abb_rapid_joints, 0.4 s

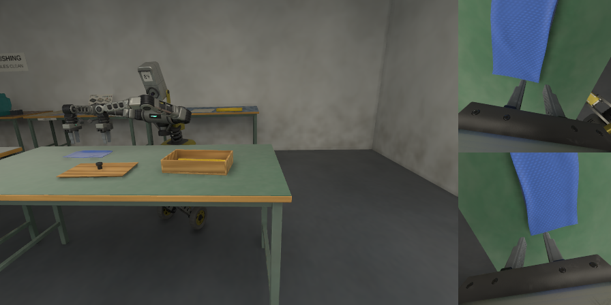R joints 103 44 -95 71 -82 96 -86, 539 -304 877, 1 1 -100, 92 39 2, 35. L joints 116 -10 -110 62 -57 82 -1, 453 -100 877, 2 1 -100, -92 -39 -2, 35. Torso joints 243. Base. Camera 1431 1348 1230, -84 -47 -28, -48 88 -3
T_ROB_R: MoveAbsJ [103.2,44.2,-94.7,70.7,-82.5,96.3,-86.3], vmax, fine, tool0;
T_ROB_R: g_MoveTo 35.4;
T_ROB_L: MoveAbsJ [115.5,-10.0,-110.2,62.4,-57.1,81.9,-1.4], vmax, fine, tool0;
T_ROB_L: g_MoveTo 35.4;
Set_torso [242.6];
Set_base [0.0,0.0,0.0];

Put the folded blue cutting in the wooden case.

T_ROB_R: MoveAbsJ [97.8,46.3,-96.1,73.9,-84.8,91.0,-85.3], vmax, fine, tool0;
T_ROB_L: MoveAbsJ [110.3,-10.7,-112.8,64.6,-59.7,76.5,0.6], vmax, fine, tool0;
